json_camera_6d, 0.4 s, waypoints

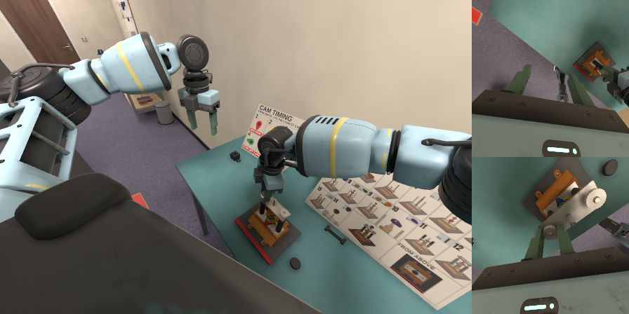R 99 124 527, 0 76 65, 12 64 -76, 26. L -106 -95 517, 0 76 65, 89 29 -35, 70. Base. Camera 597, 0 -76 -65
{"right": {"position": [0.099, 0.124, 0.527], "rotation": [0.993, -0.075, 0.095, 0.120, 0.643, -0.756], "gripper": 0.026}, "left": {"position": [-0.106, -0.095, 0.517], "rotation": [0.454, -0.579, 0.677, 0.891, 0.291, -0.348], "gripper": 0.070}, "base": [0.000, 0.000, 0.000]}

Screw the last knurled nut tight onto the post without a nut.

{"right": {"position": [0.099, 0.118, 0.520], "rotation": [0.994, -0.067, 0.086, 0.109, 0.644, -0.757], "gripper": 0.041}, "left": {"position": [-0.106, -0.095, 0.516], "rotation": [0.460, -0.574, 0.677, 0.888, 0.296, -0.352], "gripper": 0.069}, "base": [0.000, 0.000, 0.000]}
